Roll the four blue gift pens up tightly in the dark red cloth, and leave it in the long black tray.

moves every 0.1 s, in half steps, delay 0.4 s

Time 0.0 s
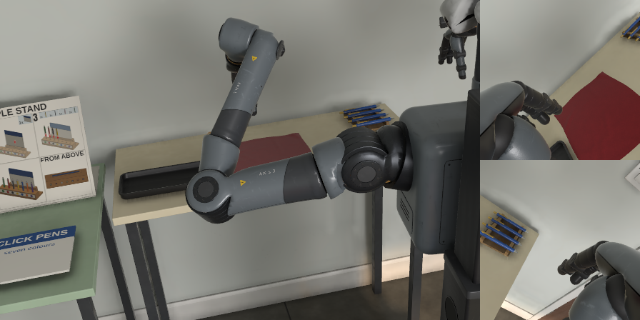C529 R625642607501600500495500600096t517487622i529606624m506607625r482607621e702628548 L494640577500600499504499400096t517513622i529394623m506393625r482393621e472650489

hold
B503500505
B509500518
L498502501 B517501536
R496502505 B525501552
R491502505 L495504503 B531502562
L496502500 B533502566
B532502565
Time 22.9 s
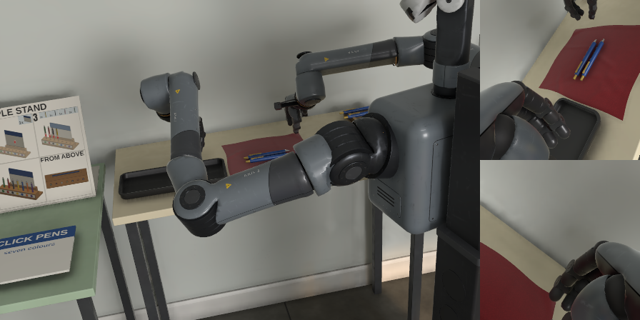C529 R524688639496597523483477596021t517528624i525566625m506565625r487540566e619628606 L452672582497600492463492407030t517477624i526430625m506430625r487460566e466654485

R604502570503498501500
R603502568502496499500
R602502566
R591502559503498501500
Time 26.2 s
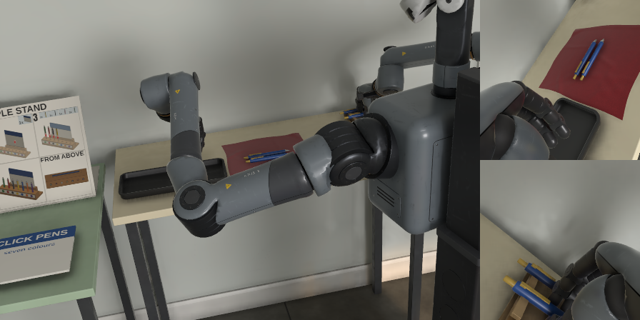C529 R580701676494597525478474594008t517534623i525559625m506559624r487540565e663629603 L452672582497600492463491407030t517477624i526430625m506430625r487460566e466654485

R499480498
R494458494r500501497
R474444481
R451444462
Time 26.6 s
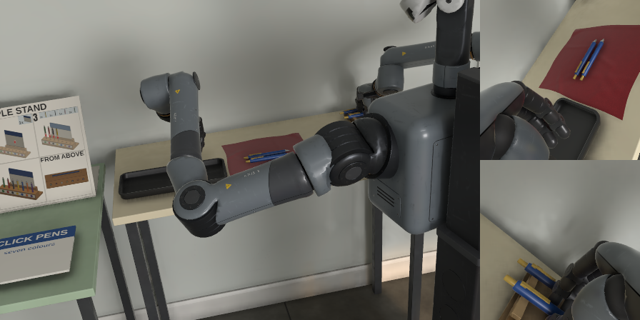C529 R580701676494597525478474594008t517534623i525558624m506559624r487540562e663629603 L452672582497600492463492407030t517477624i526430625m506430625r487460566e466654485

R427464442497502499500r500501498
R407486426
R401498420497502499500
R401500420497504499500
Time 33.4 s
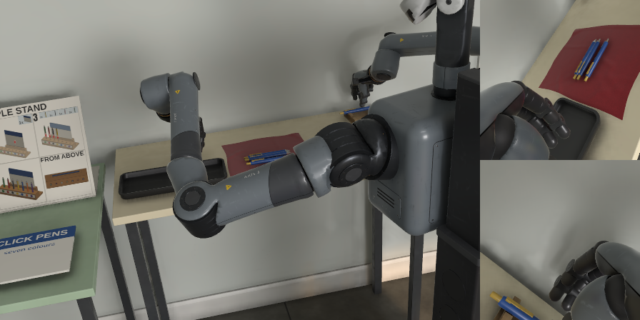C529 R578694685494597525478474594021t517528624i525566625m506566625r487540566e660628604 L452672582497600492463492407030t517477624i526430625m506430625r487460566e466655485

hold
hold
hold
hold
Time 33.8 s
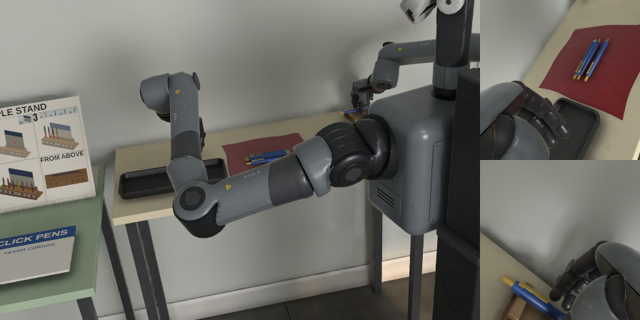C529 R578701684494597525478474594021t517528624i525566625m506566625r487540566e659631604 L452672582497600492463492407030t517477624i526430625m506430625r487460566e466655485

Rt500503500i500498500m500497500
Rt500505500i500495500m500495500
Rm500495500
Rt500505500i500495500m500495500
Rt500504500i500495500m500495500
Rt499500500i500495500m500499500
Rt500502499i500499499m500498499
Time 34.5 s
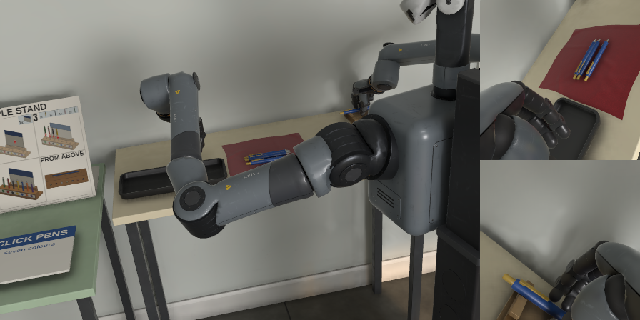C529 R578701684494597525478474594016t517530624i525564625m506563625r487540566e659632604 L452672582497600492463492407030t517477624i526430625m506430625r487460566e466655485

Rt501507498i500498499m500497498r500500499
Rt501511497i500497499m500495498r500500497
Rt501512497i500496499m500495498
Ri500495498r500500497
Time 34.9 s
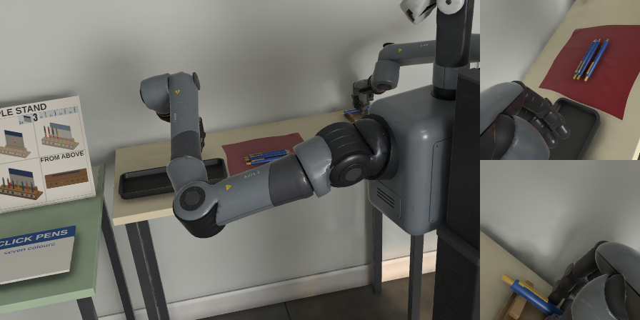C529 R578701685494597525478474594010t517533624i525559625m506559625r487540566e659632604 L452672582497600492463492407030t517477624i526430625m506430625r487460566e466655485

Rm500494498r500500497
Rr500500497
Rr500500497
R499496498
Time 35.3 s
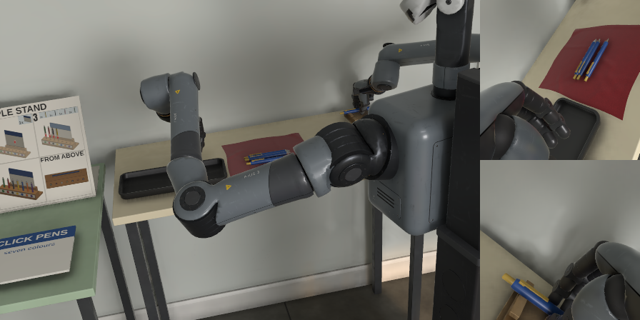C529 R578701685494597525478474594008t517535623i525559625m506559625r487540564e659632604 L452672582497600492463492407030t517477624i526430625m506430625r487460566e466655485

R496478498r500501497
R491458494
R473444475
R450442453500502500500r500501499
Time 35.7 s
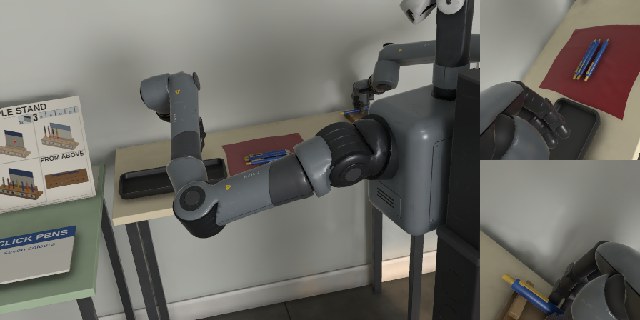C529 R578701685494597525478474594008t517535624i525559624m506559625r487540560e659632604 L452672582497600492463492407030t517477624i526430625m506430625r487460566e466655485

R428464429497502499500
R412488414497502499500
R406498408497504499500r500501499
R406500408
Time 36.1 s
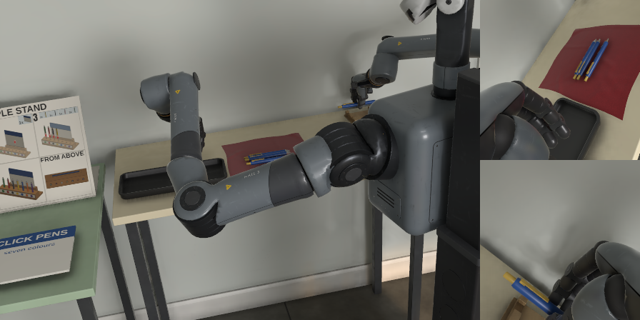C529 R575694682494597525479474594007t517535624i525559624m506558625r487541558e659629604 L452672582497600492463491407030t517477624i526430625m506430625r487460566e466655485

R407500407499502498500
R407500407497502499500
R407500407497502499500
R406500405497504499500
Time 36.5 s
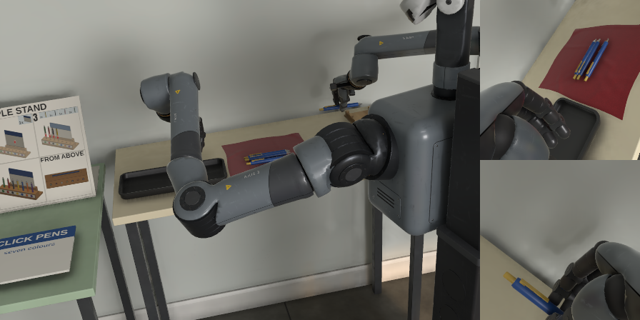C529 R558689664495597524481475595007t517535624i525559624m506558625r487542557e650627607 L452672582497600492463491407030t517477624i526430625m506430625r487460566e466655485

R407500407
R407500407499502498500
R407500407497502499500e398512471
R408502408497502499500e400514463
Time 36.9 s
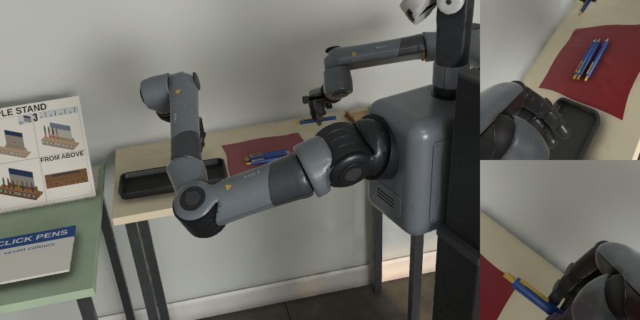C529 R537689644495597523482477596007t517535624i525559624m506558625r486543556e633628608 L452672582496600492463491407030t517477624i526430625m506430625r487460566e466654485

R417510419e411514458
R432522436498502501500e427518458
R458544467e452528468
R483560496
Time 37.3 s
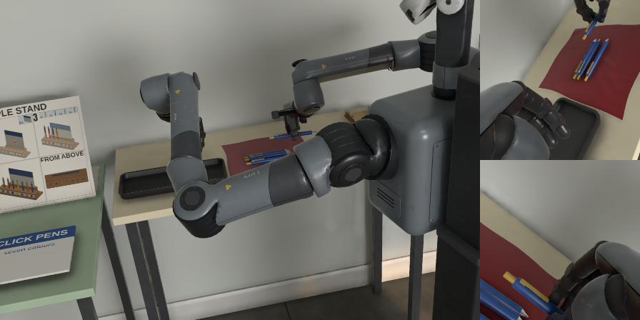C529 R519689626497597522484478596007t517535624i525559624m506558625r486543556e610630604 L452672582496600492463491407030t517477624i526430625m506430625r487460566e466655485

R496552517 L502500503
R499532524
R498516527
R497506525 L501500497
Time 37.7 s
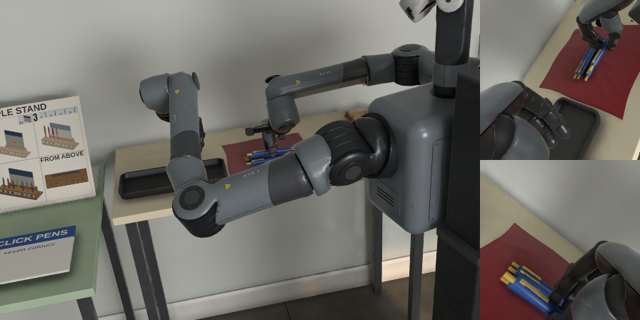C529 R502694609497598521486479597007t517535624i525559624m506558625r486543556e594634595 L452672581497600492463492407030t517477624i526430625m506430625r487460566e466654485

R498502515
R500500507
L500498500
hold
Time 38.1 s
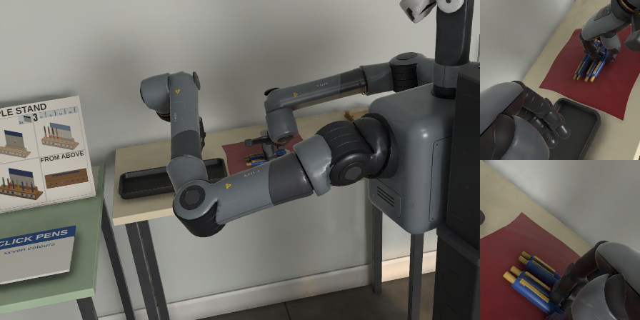C529 R501702614497598520486479597007t517535624i525559624m506558625r486543556e593638594 L452672582497600492463491407030t517477624i526430625m506430625r487460566e466654485

hold
hold
hold
Rt501508497i500497499m500497498r500500501 L510508505500496500500t500505500i501495500m500495500
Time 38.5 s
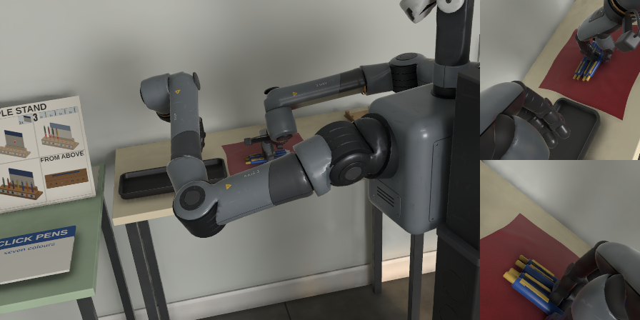C529 R501702616497598520486479597007t517535624i525559624m506558625r486543556e593638594 L452672582497600492463492407030t517477624i526430625m506430625r487460566e466654485

Rt500497500i501506501m500506500r500499504 L521518511502492499500t500509500i501491500m500491500
Rt500484500i502516501m500513500r500497507 L531528516502490499500
R500496500t500480500i501514500m500518500r500499506 L540536523504488500500m500495500
R502476499i501514500m500515500r500500506 L548546529506484499500
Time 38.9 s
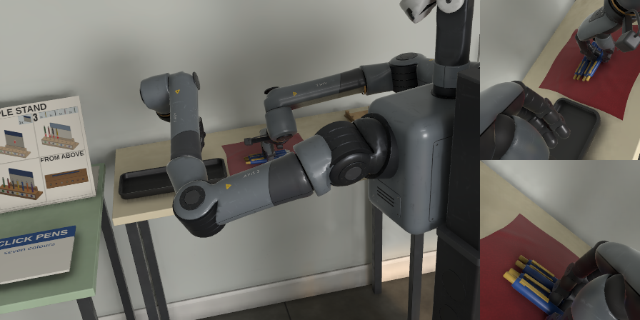C529 R501702616497598520486479597007t517535624i525559624m506558625r486543556e593638594 L452672582497600492464492407030t517477624i526430625m506430625r487460566e466654485

R505458497499498498500r500500504 L553550533506482499500
R532464487493494497500 L557552531506480499500
R561478474486486497500 L557550531506482499500
R589494466481480495500e593498548 L551546530504484500500
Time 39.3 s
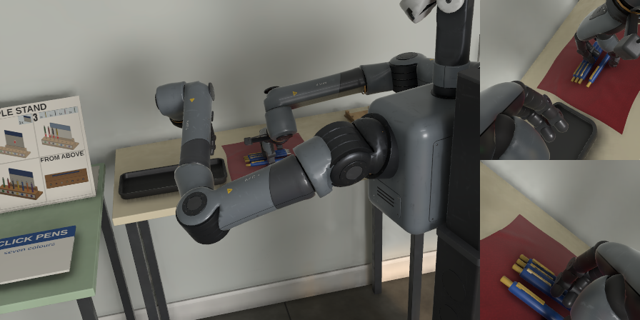C529 R501701616497598520486479597037t517519624i526573625m506573625r487541563e593638594 L460679586498600494472494404047t517485624i526422625m506421625r487460566e467658484

R604504462478478495500 L546540528504486500500
R591508465480480494500 L536530520504488500500
R563504473484486493500 L523522511503492501500
R532502483491492496500 L510512505502496499500
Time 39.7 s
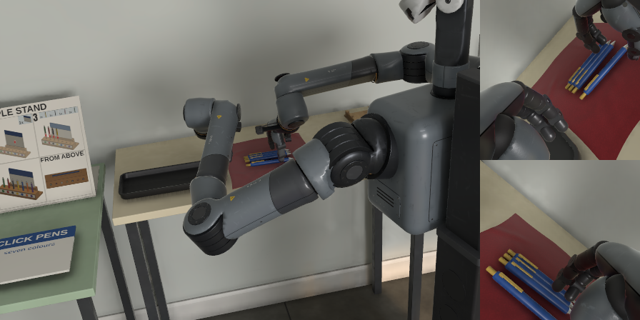C529 R510695612497599514478486596048t517514623i526579625m506579625r487540566e601634599 L472691593500600498486498401048t517485624i526421625m506421625r487460566e470665484

hold
hold
hold
R502514499 L500514500
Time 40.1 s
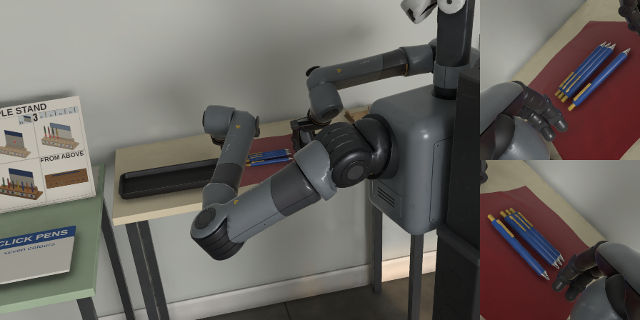C529 R527696605500600501466499594048t517514623i526579625m506579625r487540566e620633607 L479697597500600500493500400048t517485624i526421625m506421625r487460566e472670486

R502528499 L499528503
R500530500 L500530504
R500524500 L500526504
R502520499 L501520502
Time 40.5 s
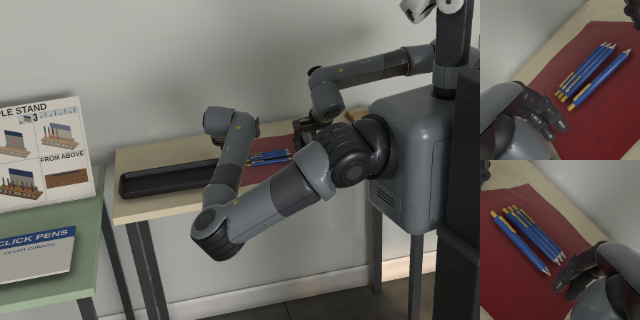C529 R527696605500600500465500594048t517514623i526579625m506579625r487540566e622634607 L478697598500600500494500400048t517485624i526421625m506421625r487460566e472670486

R502516499 L502516499
R500510500 L501512497
L502512499
hold
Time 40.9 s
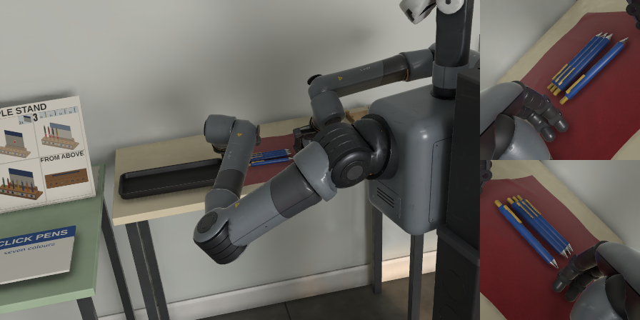C529 R528702605500600500465500594048t517514623i526579625m506579625r487540566e621636607 L478703598500600500494500400048t517485624i526421625m506421625r487460566e473672486

L500512500i500499500
Rt500504500i500497499m500497500 Lt501496500i500503500m500503500
R499506506t500506500i499494499m500495500 L499510503t501494500i500505500m500505500
R496506509 L500508507m500505500
R496506509t500505500i500496500m500495500 L499506510i500505500m500505500
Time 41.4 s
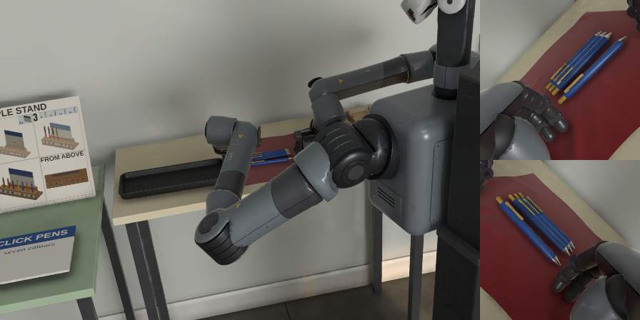C529 R528704605500600501465499594048t517514623i526579625m506579624r487540566e621637606 L479704598500600500494500400048t516486623i526421625m506421625r487460566e474673486

R496506509t500505500i500496500m500495500 L498506508t501496500i499505500m500505500
R496506509m500495500 L500508507t500496500i500505500m500505500
R498506508i500497500m500496500 L500508507t500496500i500505500m500505500
R498506508t501505500i500497500m500495500 L500508507t500496500i499505500m500505500
R497506511t501505500i500497500m500495500 L500508507t500495500i499505500m500505500
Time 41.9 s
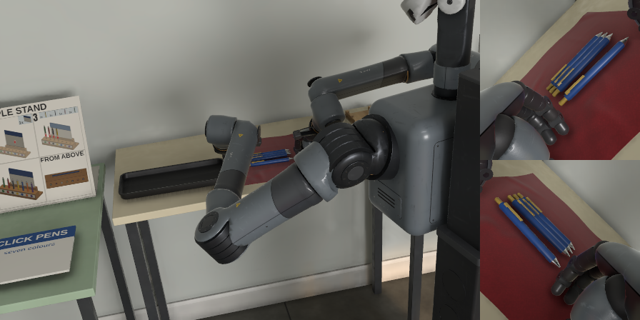C529 R527704605500600500465500594039t516517623i526573624m506574624r487540566e621637606 L479703599500600500494500400039t516482623i526427625m506427625r487460566e474673488

R497506511t501506500i500497500m500495500 L500508507t501495500i499506500m500505500
R497506511t500506500i500497501m500495500 L500508507t501495500i499506500m500505500
R497506511t500506499i500497500m500495500 L498508508t501495500i499506500m500505500
R498506508t500507500i500496500m500495500 L498508508t500495500i499506500m500505500
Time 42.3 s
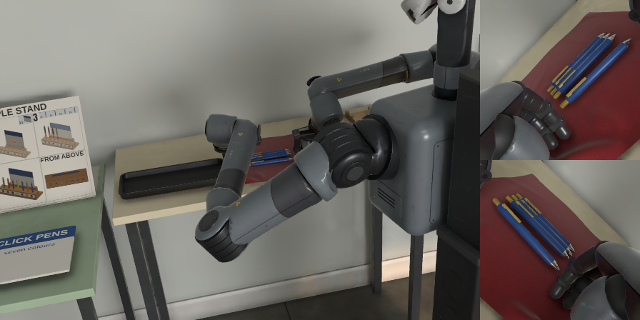C529 R527704607500600500465500594033t516519624i526569624m506568624r487540566e621637606 L479703601500600500494500400031t516479624i525432625m506433625r487460566e474673489

R498506508i500495500m500495500 L500508507t500494500i499506500m500505500
R496506509t501505500m500495500 L500508507t500494500i499506500m500505500
R496506509t501507500i500495500m500495500 L500508507t500494500i499507500m500505500
R498506508t501507500i500495500m500495500 L499508506t500494500i499507499m500505500
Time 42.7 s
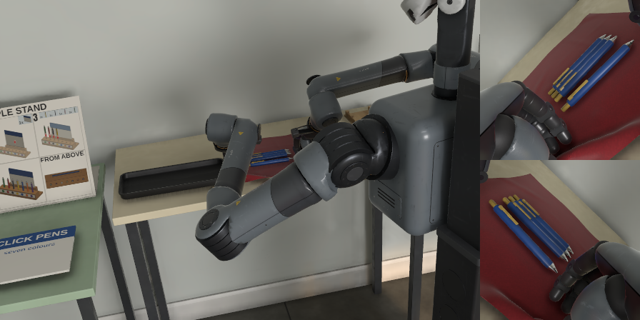C529 R526704608500600500465500594024t516523624i525565625m506562624r487540566e621637606 L479703602500600500494500400020t517475624i525439625m506439625r487460566e474673490

R500506507t500507500i500495500m500495500 L498508504t500494500i499506499m500506500
R500508507t500508499i500495500m500495500 Lt500493500m500506500
Rt500508499i499495500m500495500 Lt501493499
Rt500508499i499494500 Lt501492499
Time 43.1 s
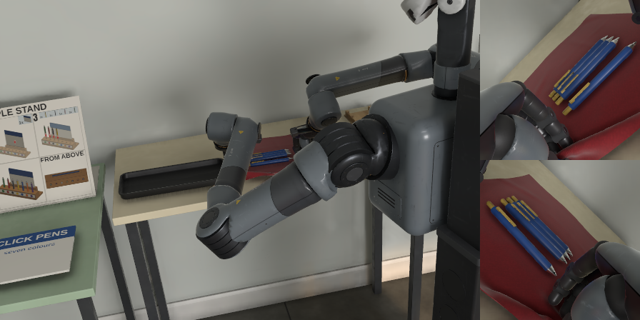C529 R526703609500600500465500594014t516527624i525560625m506555625r487540566e621637606 L479703604500600500494500400007t516470624i524446625m506445625r487460566e474673492

Ri499494500 Lt501495499i500502500m500502499
R499504503t501506500i500495499 L498506501t502485496i499506498m500506497r500500499
R500494504t501503499i500498499 L498496504t503476491i499512495m500510494r500500497
R500482507t502513496i499493498m500494497r500500499 L497482507t504470487i499515493m500513492
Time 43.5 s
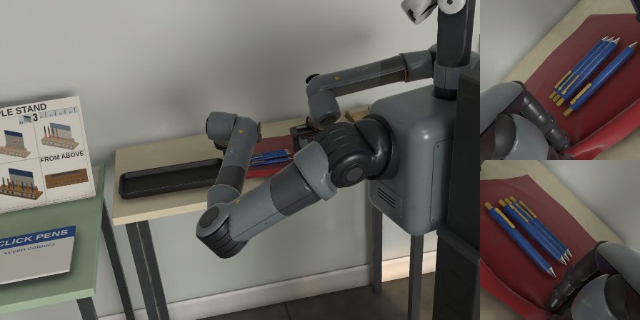C529 R525703610500600500465500594001t516534624i524554625m506550625r487540566e621637606 L479703604500600500494500400000t516466625i524451624m506452625r487460566e474673492

R499472514t503522491i499488495m500489494r500500497 L497470514r500500497
R500468523t504530488i499485494m500487492 L498468523r500500497
R498472527r500500497 L495472526r500500497
R497478525r500500497 L494478525r500500497
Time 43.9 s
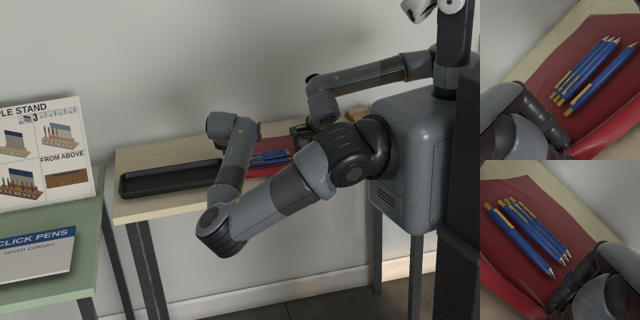C529 R525703610500600500465500594000t516536625i524551625m506549625r487540566e621637606 L479703604500600500494500400000t516464624i524451625m506452625r487460565e474673492

R499488517 L495488515r500500497
Rr500500497
L502500499r500499498
Rr500501497
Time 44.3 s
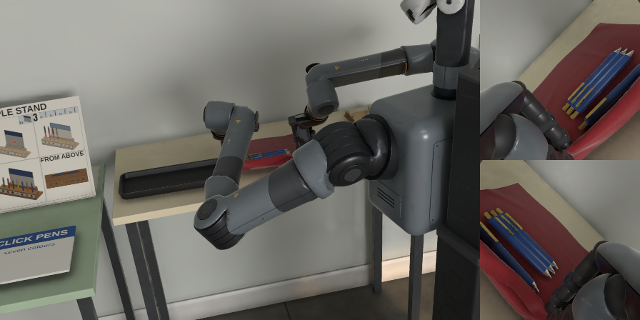C529 R525697615500600500465500594000t517538624i524550625m506547625r487540563e622634607 L478697609500600500494500400000t516463624i524450625m506452625r487460561e473671498

Lr500499499
Rr500501498 L500500500r500499499
Rr500501499 Lr500499499
Rr500501499 Lr500499499
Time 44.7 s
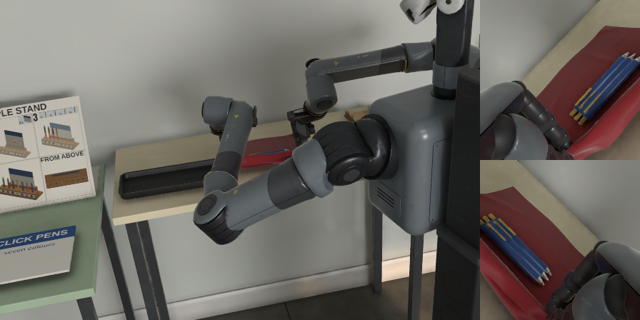C529 R525695617500600500465500594000t517538624i524550625m506547625r487540560e622633607 L478695610500600500494500400000t516463624i524450625m506452625r487459558e473670500

Rr500501499
R500498512 L497498511
R498494532e506504501 L494494532
R497496549e506508501 L490496548
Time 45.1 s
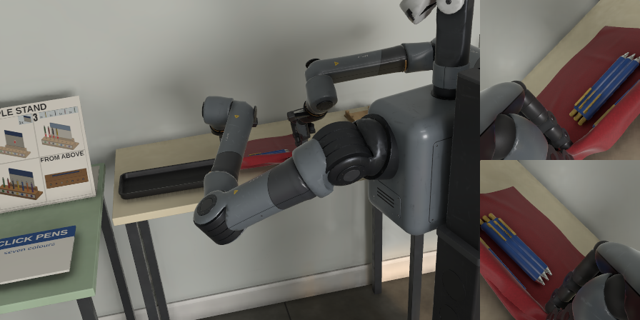C529 R525695617500600500465500594000t517538624i524550625m506547625r487542557e622633607 L478695610500600500494500400000t516463624i524450625m506452625r487458557e473670500

R497504556498500501500 L490502556
R496508554497500499500 L491510555498500501500
R495514550494500499500 L492514547496500500500
R493518542490500499500 L491518539490500499500
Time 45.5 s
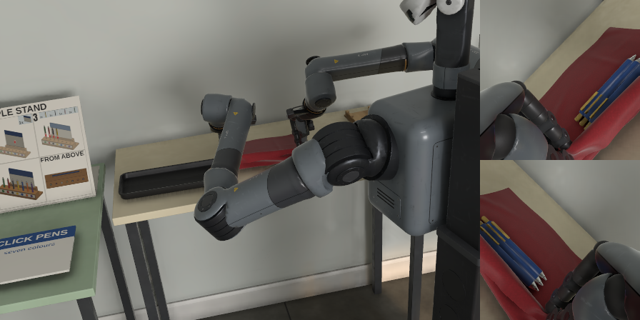C529 R525695621500600500465500594000t517538624i524550625m506547625r486543556e622633607 L477694615500600500494500400000t516463624i524450625m506452625r486457556e473670503

R493518535488500500500 L493518535487498498500
R496520528486500499500 L494518529485500498500
R499522522482500497500 L495520522485500498500
R498516513486500499500 L498518513487500498500
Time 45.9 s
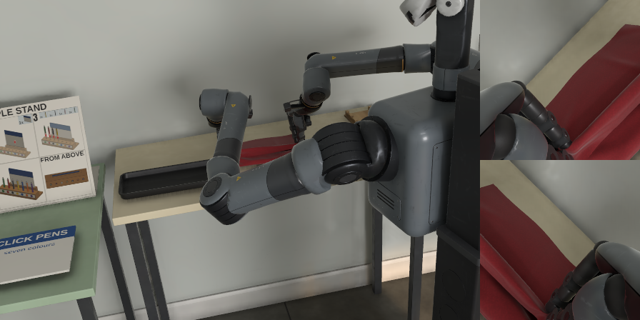C529 R524697633501600497465504594000t517538624i524550625m506547625r486543556e622635607 L475697626501600496493496400000t516463624i524450625m506452625r486457556e475669515

R499508506493500500500
L500500500498500501500
hold
hold
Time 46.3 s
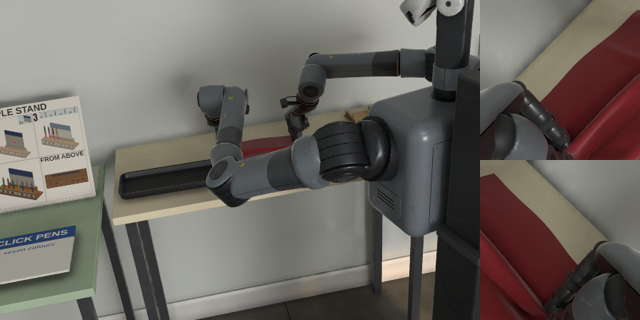C529 R523702638503599484465516592000t517539624i524550625m506547625r486543556e618639606 L474701631503599485493485401000t516463624i524450625m506452625r486457556e479665526

hold
Rt503522490i499489495m500492494r500500501 Lt504476490i499512495m500510494r500500501
Rt501502498i501511502m500511500r500499504 Lt502492496i500497500m500495498r500501504
Rt500477500i503528501m500533502r500498508 Lt501511499i502483501m500481500r500502508
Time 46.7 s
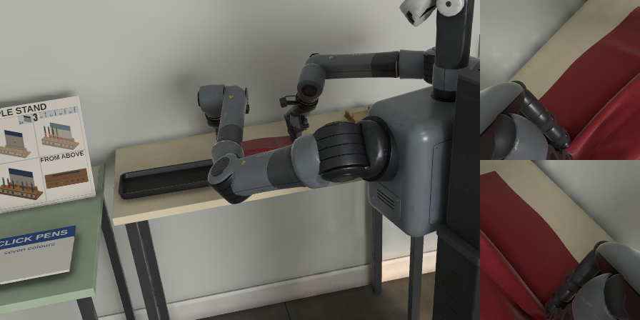C529 R522702638503598483465517592000t517539624i524550625m506547625r486543556e618640605 L474702632502598483493483402000t516463624i524450625m506452625r486457556e480664529

Rt500468501i503532500m500535501r500500507 Lt500519500i502476500m500478500r500500507
Rt500470501i502521499r500500506 Lt500522501i502478499m500481500r500501506
Rt500485499i501513498m500514498r500499503 L500500500t500512500i501488499m500488500
Rm500509499 Lt500504500
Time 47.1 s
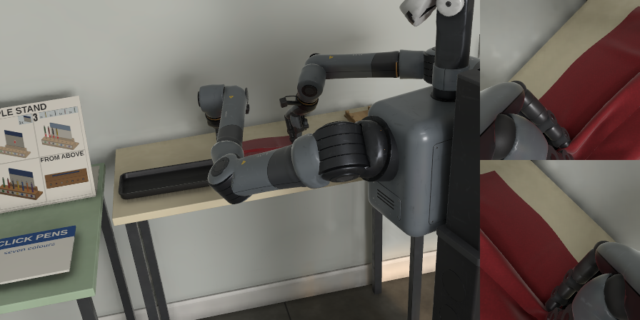C529 R522702638503598483465517592000t517540623i524556626m506553624r487542559e618640605 L474702632502599483493483402000t517462623i524448625m506449624r487458559e480664529

Ri500503499r500499501
Ri500501500m500504500 Lt500499500
Lt500499500
hold
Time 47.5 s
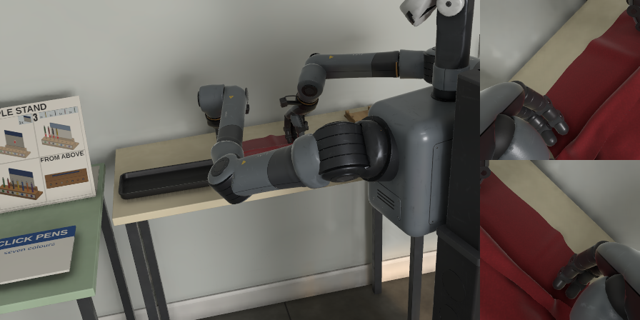C529 R523702638503598483465517592059t517508624i527584625m506585624r487541566e618639606 L474702632502599483494483402040t517482623i526425624m506426624r487460566e480664528

hold
R501496502m500501500 L499496503
R500488507 L499486506
R500472507m500499500 L500474504
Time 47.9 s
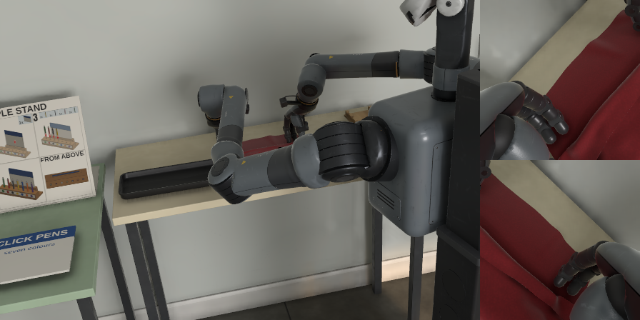C529 R523702638503598483465517592063t517507623i527586625m506588624r487540567e618639606 L474702632502599483493483402041t517482623i526425624m506425624r487460566e480664528

R502456503m500497500 L500460504
R523442502 L500448500504496491500
R557434505 L496444493512488474500
R585436516508500502500 L506452487520482460500e486510462
R598446534523500502500e604474509 L525460480523478450500
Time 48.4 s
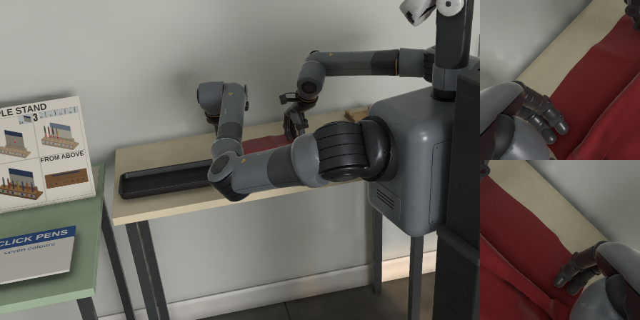C529 R523699639503598483465517592064t517507623i527586625m506589624r487540567e618638606 L473699633502598483493483402040t517481624i526425624m506425624r487460566e480663530

R593462544530500503500e597482501 L548476471524476448500
R572482545530500503500 L571498463524476448500
R543492532521500504500 L588512460526478447500
R517500513510500501500 L594518458525478445500e547600412
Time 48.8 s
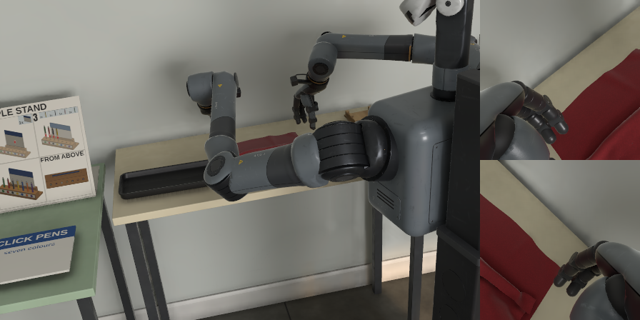C529 R533686641502599486465514593062t517507623i527586625m506586624r487540567e630631608 L474688632521598492499492400040t517481624i526425624m506425624r487460566e477662526

L594516458523476446500e564598416
L595516460523478446500
L586512464523480453500
L569510471517484463500
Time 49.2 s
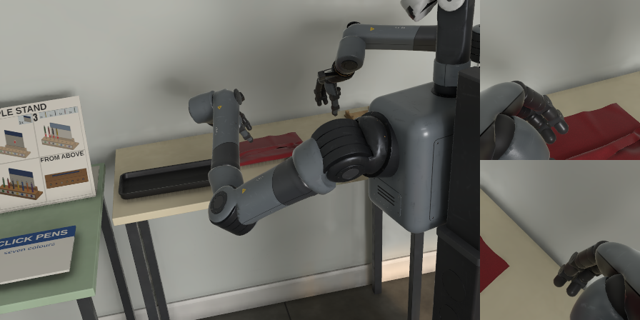C529 R549681651499600506465494594062t517507623i527586625m506586624r487540567e647629607 L490685625556582516517508402040t517481624i526425624m506425624r487460566e480677509

L543508483511492477500
L517504494
L504502500501500497500
hold
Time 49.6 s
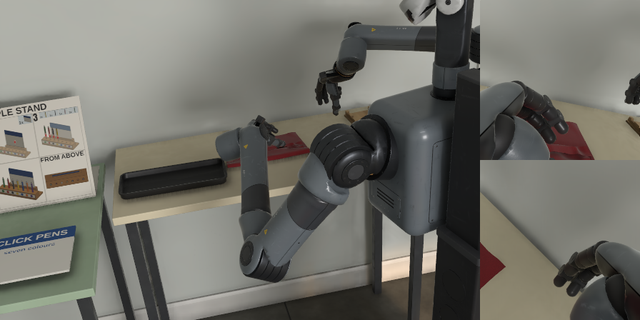C529 R549681651499600507465493593062t517507623i527586625m506586624r487540567e647629607 L508687618575554537536513408040t517481624i526425624m506425624r487460566e496696492

hold
L500500500
hold
R501500502
